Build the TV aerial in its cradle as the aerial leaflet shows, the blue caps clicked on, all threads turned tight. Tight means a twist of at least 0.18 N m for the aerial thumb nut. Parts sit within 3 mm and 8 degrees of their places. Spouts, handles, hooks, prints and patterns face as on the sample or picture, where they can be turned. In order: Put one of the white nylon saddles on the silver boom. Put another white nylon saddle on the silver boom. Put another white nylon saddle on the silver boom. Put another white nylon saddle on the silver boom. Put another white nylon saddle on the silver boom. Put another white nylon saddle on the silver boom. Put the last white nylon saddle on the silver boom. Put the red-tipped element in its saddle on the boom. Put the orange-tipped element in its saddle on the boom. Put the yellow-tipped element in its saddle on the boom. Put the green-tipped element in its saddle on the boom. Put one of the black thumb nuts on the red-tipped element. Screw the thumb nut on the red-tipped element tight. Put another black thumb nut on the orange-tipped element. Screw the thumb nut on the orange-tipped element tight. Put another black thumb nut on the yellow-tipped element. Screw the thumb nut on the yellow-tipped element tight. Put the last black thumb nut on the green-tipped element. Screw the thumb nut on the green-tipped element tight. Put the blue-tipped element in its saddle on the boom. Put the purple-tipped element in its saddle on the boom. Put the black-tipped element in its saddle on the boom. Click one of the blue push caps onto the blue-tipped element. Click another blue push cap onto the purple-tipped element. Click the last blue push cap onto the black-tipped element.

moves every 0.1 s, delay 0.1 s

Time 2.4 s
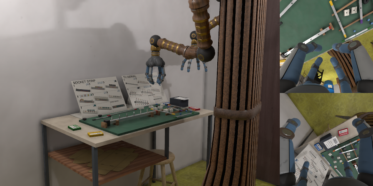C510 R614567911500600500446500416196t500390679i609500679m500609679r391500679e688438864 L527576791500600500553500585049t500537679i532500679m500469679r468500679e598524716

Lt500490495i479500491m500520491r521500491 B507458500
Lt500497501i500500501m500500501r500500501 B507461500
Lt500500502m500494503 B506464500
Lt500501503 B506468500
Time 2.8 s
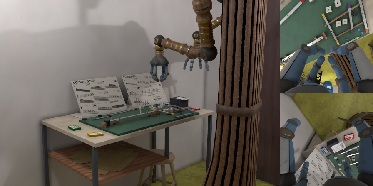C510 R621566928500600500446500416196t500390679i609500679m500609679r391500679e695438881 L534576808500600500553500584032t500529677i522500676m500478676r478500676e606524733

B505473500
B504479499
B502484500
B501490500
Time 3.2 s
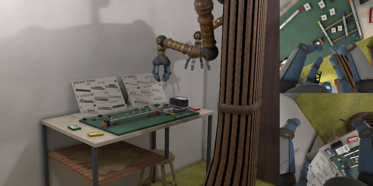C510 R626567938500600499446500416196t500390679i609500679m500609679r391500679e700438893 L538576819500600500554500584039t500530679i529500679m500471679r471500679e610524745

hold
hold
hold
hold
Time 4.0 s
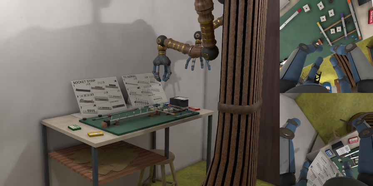C510 R626566939500600500446500416196t500390679i609500679m500609679r391500679e701438895 L539576820500600500554500584039t500530679i529500679m500471679r471500679e611524747

hold
hold
L500499498
L501499501
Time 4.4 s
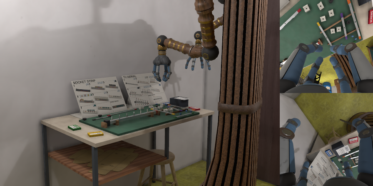C510 R626566939500600500446500416196t500390679i609500679m500609679r391500679e701438895 L539576820500600500554500584039t500530679i529500679m500471679r471500679e612524747

L501499504501502500500
L501499508501504500500
L501499511501504500500e494498507
L502498514502505500500e491499507
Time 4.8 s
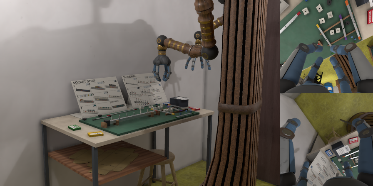C510 R626566939500600500446500416196t500390679i609500679m500609679r391500679e701438895 L539576823500600500557500582039t500530679i529500679m500471679r471500679e611523748

L502498517502507499500e491498508
L502498519503508499500e490497510
L501498521503509500500e489497510
L501498523503510500500e487497511
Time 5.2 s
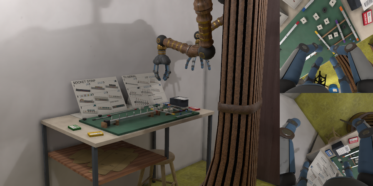C510 R626566939500600500446500416196t500390679i609500679m500609679r391500679e701438895 L540576832501600503565497576039t500530679i529500679m500471679r471500679e607523751

L502498524503511500500e486497512
L502499524503512500500e484497511
L501500523502512500500e483496511
L500501522502512500500e482496511
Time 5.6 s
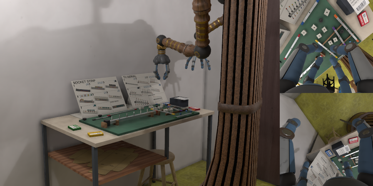C510 R626566939500600500446500416196t500390679i609500679m500609679r391500679e701438895 L540575842502600505576495565039t500530679i529500679m500471679r471500679e601522755

L499502521502513500500e481497510
L498503519502513501500e480497509
L498505516501512501500e480496508
L497507513500512500500e479496508
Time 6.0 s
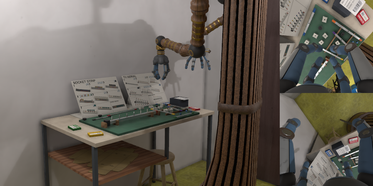C510 R626566939500600500446500416196t500390679i609500679m500609679r391500679e701438895 L539577853502600506588496547039t500530679i529500679m500471679r471500679e592520759

L496508510500512500500e479497507
L495509507500512501500e479497506
L494511504499511501500e480496505
L493513501498510500500e480496505
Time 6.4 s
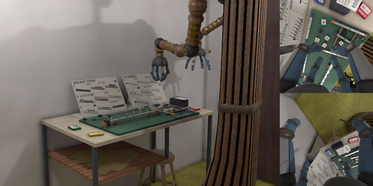C510 R626566939500600500446500416196t500390679i609500679m500609679r391500679e702438895 L538581858502600504595497532039t500530679i529500679m500471679r471500679e583519761

L493513499498510500500e481497505
L493513497498509500500e482497503
L492513495498508500500e483497503
L492513494498507500500e484497503
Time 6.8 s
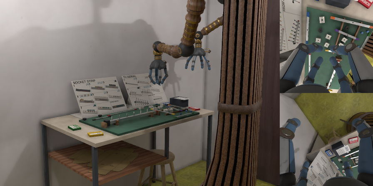C510 R626566939500600500446500416196t500390679i609500679m500609679r391500679e702438895 L534588858502600499599498516039t500530679i529500679m500471679r471500679e575519762

L493512493498506500500e486497503
L494510493498505500500e488496503
L494509493498504500500e490496503
L495507494499503500500e491497503
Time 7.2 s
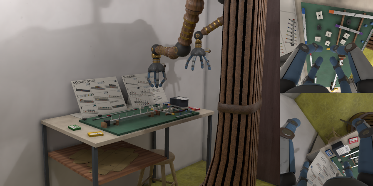C510 R626566939500600500446500416196t500390679i609500679m500609679r391500679e702438895 L531593856501600495600499508039t500530679i529500679m500471679r471500679e569519761

L497505495499502500500e493497503
L498502496
L499500497500501500500
hold
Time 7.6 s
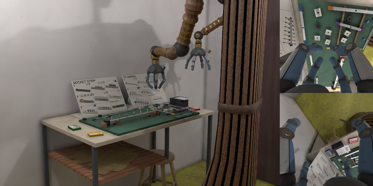C510 R626566939500600500446500416196t500390679i609500679m500609679r391500679e702438895 L529596854501600493600499504039t500530679i529500679m500471679r471500679e567518761

hold
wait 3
L501498497
hold
hold
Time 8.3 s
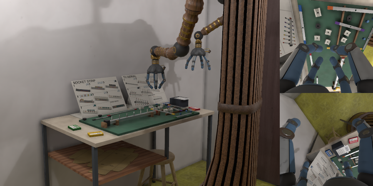C510 R626566939500600500446500416196t500390679i609500679m500609679r391500679e702438895 L529596854501600493600499503039t500530679i529500679m500471679r471500679e567519761

hold
hold
L501498500
L502498503501502500500
L503497506502504500500e494495505
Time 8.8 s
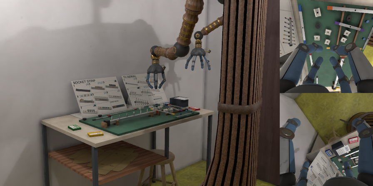C510 R626566939500600500446500416196t500390679i609500679m500609679r391500679e702438895 L529596854501600493600499503039t500530679i529500679m500471679r471500679e567519761

L503496508502506500500e492494505
L504496510503507500500e492493507
L505497512503508499500e491493507
L505497512503510499500e490493508
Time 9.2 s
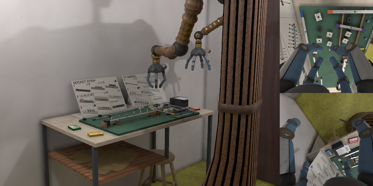C510 R626566939500600500446500416196t500390679i609500679m500609679r391500679e702438895 L531595858501600496600499495039t500530679i529500679m500471679r471500679e565517762

L505497513504511500500e489492507
L506497513504511500500e488491507
L505499511503512499500e487491507
L504500510503512499500e486491507
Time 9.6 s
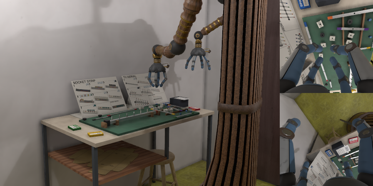C510 R626566939500600500446500416196t500390679i609500679m500609679r391500679e702438895 L533594865500600500598500479039t500530679i529500679m500471679r471500679e560515763

L503502508503512500500e485491506
L501503505502513500500e484491506
L499505502502513500500e484491505
L497507500502512500500e484491504
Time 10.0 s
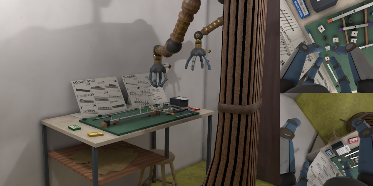C510 R626566939500600500446500416196t500390679i609500679m500609679r391500679e702438895 L534595869501600503593501463039t500530679i529500679m500471679r471500679e554513764

L495509498501511500500e484490505
L494510495500510500500e484491505
L492510493500510500500e485491504
L490511490500509500500e486493503
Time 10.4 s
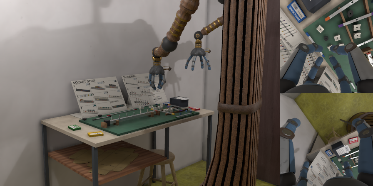C510 R626566939500600500446500416196t500390679i609500679m500609679r391500679e702438895 L532599870501600504585502447039t500530679i529500679m500471679r471500679e547510764

L489511489499508500500e486492503
L489511488499507500500e488492503
L489510489499506500500e490492503
L490509489499505500500e491492504
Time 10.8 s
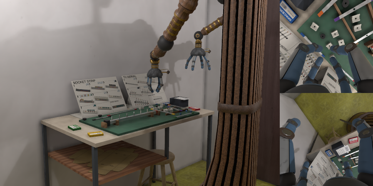C510 R626566939500600500446500416196t500390679i609500679m500609679r391500679e702438895 L528605866500600502576501436039t500530679i529500679m500471679r471500679e541509763

L491508489499504500500e492493503
L493506491499503500500e495494504
L494504492499502500500e497495504
L496502494e499495504
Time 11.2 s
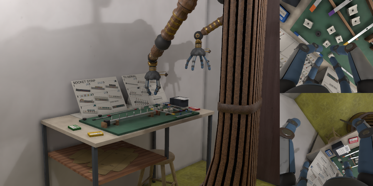C510 R626566939500600500446500416196t500390679i609500679m500609679r391500679e702438895 L523609862500600500571500430039t500530679i529500679m500471679r471500679e537507762

Le500495505
hold
hold
hold
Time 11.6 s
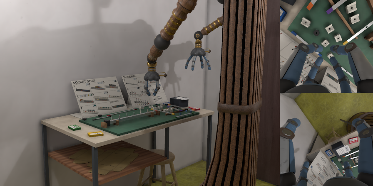C510 R626566939500600500446500416196t500390679i609500679m500609679r391500679e702438895 L522610861500600500571500429039t500530679i529500679m500471679r471500679e536507761

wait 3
Re498504501 Le501501503
hold
Re499505501 Le499504502
hold
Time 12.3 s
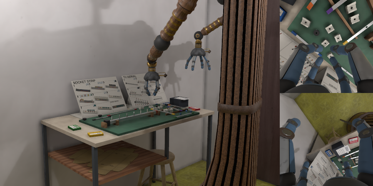C510 R626566939500600500446500416196t500390679i609500679m500609679r391500679e702438895 L522610860500600500571500429039t500530679i529500679m500471679r471500679e535509761

Re499505501 Le499507502
Re499505501 L501498498e498508501
Re500507501 Le498509501
R501497499e500506500 L500497498e498508502
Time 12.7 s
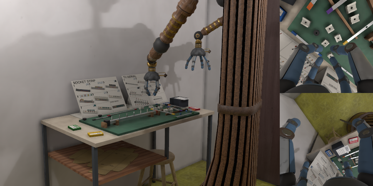C510 R626566939500600500446500416196t500390679i609500679m500609679r391500679e703439894 L522610860500600500571500429039t500530679i529500679m500471679r471500679e534513759

Re500507500 Le498510502
Re499507501 Le498510502
Re499507501 Le497511502
Re500508500 Le497512502
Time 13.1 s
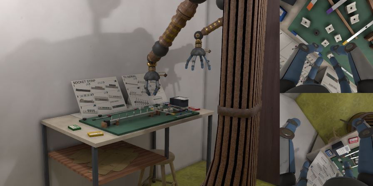C510 R627566940500600500446500416196t500390679i609500679m500609679r391500679e704441894 L522610860500600500571500429039t500530679i529500679m500471679r471500679e533519758

R500499498e500509500 Le497513502
Re500509500 Le497513503
Re500509500 Le496513503
Re500509500 Le496514503
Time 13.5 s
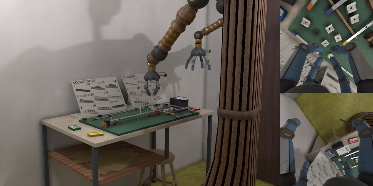C510 R626566939500600500446500416196t500390679i609500679m500609679r391500679e705443893 L522610860500600500571500429039t500530679i529500679m500471679r471500679e531526756

Re500510499 Le497515503
Re500510499 Le497515504
Re500510499 Le496515504
Re500510499 Le496515504
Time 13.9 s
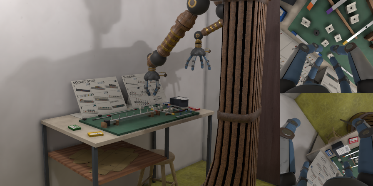C510 R626566939500600500446500416196t500390679i609500679m500609679r391500679e706446892 L522610860500600500571500429039t500530679i529500679m500471679r471500679e529534755

Re500511499 Le496515504
Re500511499 Le496514505
Re500511499 Le496514505
Re499511499 Le496514505
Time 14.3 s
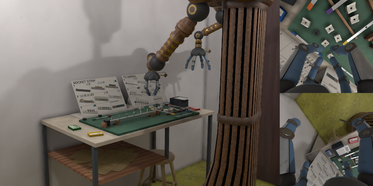C510 R627566939500600500446500416196t500390679i609500679m500609679r391500679e707450890 L522610860500600500571500429039t500530679i529500679m500471679r471500679e527542755

Re499511499 Le497514505
Re500511499 Le497513506
Re499511499 Le497513506
Re499512499 Le497513506
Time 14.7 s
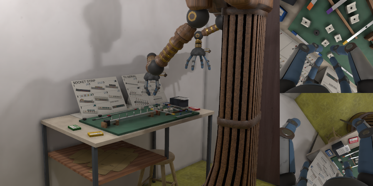C510 R626566939500600500446500416196t500390679i609500679m500609679r391500679e708453889 L522610860500600500571500429039t500530679i529500679m500471679r471500679e525550756

Re499512499 Le497512506
Re499511499 Le496511506
Re498511499 Le496512506
Re498512498 Le497513507
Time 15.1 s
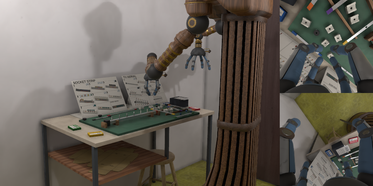C510 R626566939500600500446500416196t500390679i609500679m500609679r391500679e709457887 L522610860500600500571500429039t500530679i529500679m500471679r471500679e523556757

Re499512498 Le497513507
Re499512498 Le497512507
Re498512499 Le497512507
Re498512499 Le497512507
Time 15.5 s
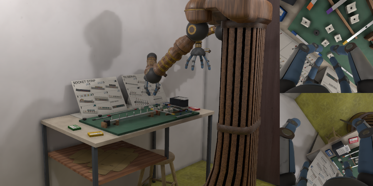C510 R626566939500600500446500416196t500390679i609500679m500609679r391500679e710461885 L522610860500600500571500429039t500530679i529500679m500471679r471500679e522563758

Re498513499 Le497511507
Re498513499 Le497511507
Re498512498 Le497511507
Re498513498 Le497511507
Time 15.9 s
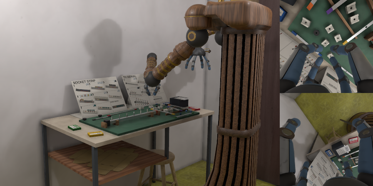C510 R626566939500600500446500416196t500390679i609500679m500609679r391500679e710465883 L522610860500600500571500429039t500530679i529500679m500471679r471500679e520569760

Re498513499 Le497511507
Re497512499 Le497510507
Re497512499 Le494507507
Re497513499 Le490504506
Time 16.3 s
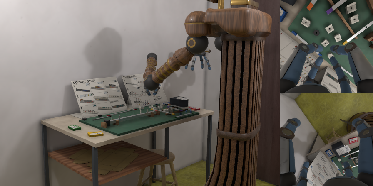C510 R627566939500600500446500416196t500390679i609500679m500609679r391500679e710469881 L522610860500600500571500429039t500530679i529500679m500471679r471500679e519575762

Re497513499 Le489502505
Re497511500 L500500499e490501504
Re497510500 Le491500504
Re497510501 Le492500503
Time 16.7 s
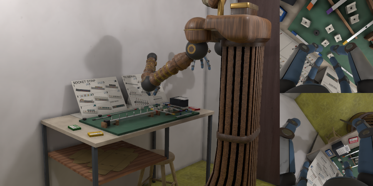C510 R626566939500600500446500416196t500390679i609500679m500609679r391500679e710474879 L522610860500600500571500429039t500530679i529500679m500471679r471500679e514577763

Re497510501 Le493499503
Re497509501 Le494499503
R501500498e497508501 Le495500503
Re497507502 Le496500503
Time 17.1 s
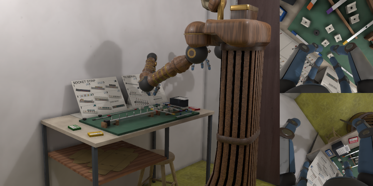C510 R626566939500600500446500416196t500390679i609500679m500609679r391500679e709477878 L522610861500600500571500429039t500530679i529500679m500471679r471500679e510577764

Re497507502 L500500498e497500503
Le498500503
hold
Re497505503 Le499499502
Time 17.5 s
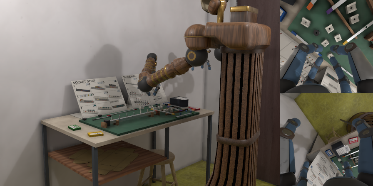C510 R626566939500600500446500416196t500390679i609500679m500609679r391500679e709479877 L522610860500600500571500429039t500530679i529500679m500471679r471500679e508578764

hold
hold
hold
hold
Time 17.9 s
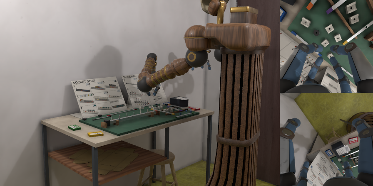C510 R626566939500600500446500416196t500390679i609500679m500609679r391500679e709479877 L522610860500600500571500429039t500530679i529500679m500471679r471500679e508578764

hold
Le492489500
Le484480498
Le483476498
Le485476498
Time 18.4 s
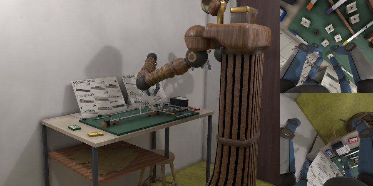C510 R627566939500600500446500416196t500390679i609500679m500609679r391500679e709479877 L522610860500600500571500429039t500530679i529500679m500471679r471500679e504574763

Le486475498
Le487474499
Le488473499
Le489472499
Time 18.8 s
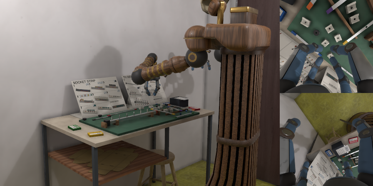C510 R626566939500600500446500416196t500390679i609500679m500609679r391500679e709479877 L522610860500600500571500429039t500530679i529500679m500471679r471500679e497563762

Le491472500
hold
hold
hold
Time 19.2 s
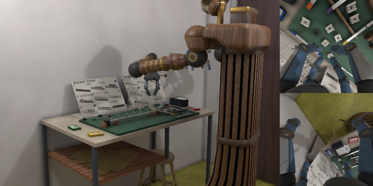C510 R626566939500600500446500416196t500390679i609500679m500609679r391500679e709479877 L522610860500600500571500429039t500530679i529500679m500471679r471500679e493553761

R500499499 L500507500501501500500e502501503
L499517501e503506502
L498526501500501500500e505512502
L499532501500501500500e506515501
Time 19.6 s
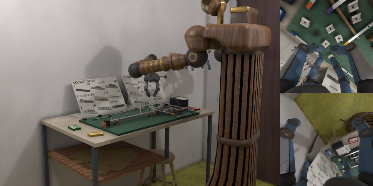C510 R626566939500600500446500416196t500390679i609500679m500609679r391500679e709480877 L522613861500600500570500429039t500530679i529500679m500471679r471500679e493554760

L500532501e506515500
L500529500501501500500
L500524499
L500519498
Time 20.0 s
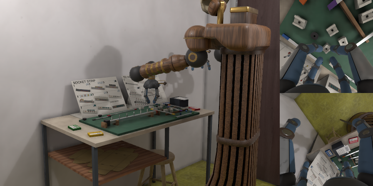C510 R626566939500600500446500416196t500390679i609500679m500609679r391500679e709479877 L521628862500600500569500428039t500530679i529500679m500471679r471500679e495561760

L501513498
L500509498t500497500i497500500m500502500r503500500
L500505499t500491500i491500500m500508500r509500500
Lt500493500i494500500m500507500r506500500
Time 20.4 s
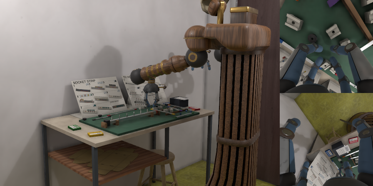C510 R626566939500600500446500416196t500390679i609500679m500609679r391500679e709479877 L521634862500600500569500428039t500529679i529500679m500471679r471500679e496564760

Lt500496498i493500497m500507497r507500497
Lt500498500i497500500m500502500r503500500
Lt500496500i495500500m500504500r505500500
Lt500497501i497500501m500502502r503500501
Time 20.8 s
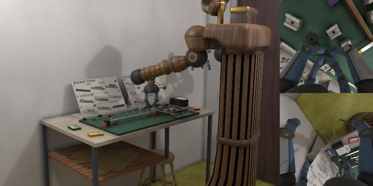C510 R626566939500600500446500416196t500390679i609500679m500609679r391500679e709480877 L521635862500600500569500428023t500522678i521500678m500479677r479500678e497565760

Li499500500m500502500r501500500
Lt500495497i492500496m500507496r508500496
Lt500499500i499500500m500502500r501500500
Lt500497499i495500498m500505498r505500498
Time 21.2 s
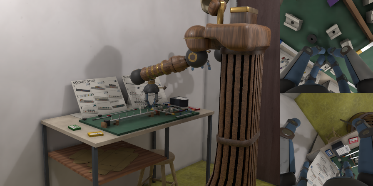C510 R626566939500600500446500416196t500390679i609500679m500609679r391500679e709480877 L521635862500600500569500428016t500518678i517500678m500482678r483500678e497565760

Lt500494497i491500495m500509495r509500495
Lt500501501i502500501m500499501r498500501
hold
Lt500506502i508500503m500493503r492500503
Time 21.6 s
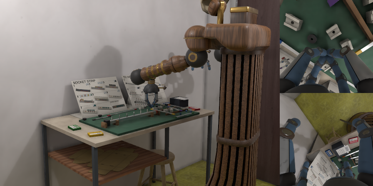C510 R626566939500600500446500416196t500390679i609500679m500609679r391500679e709480877 L521635862500600500569500428007t500514677i512500676m500487676r488500676e497565760

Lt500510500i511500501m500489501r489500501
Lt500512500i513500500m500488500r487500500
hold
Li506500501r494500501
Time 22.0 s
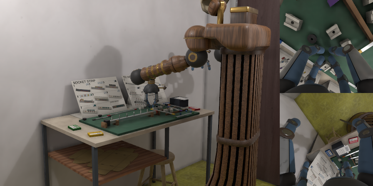C510 R626566939500600500446500416196t500390679i609500679m500609679r391500679e709480877 L521635862500600500569500428029t500525678i524500678m500476678r476500678e497565760

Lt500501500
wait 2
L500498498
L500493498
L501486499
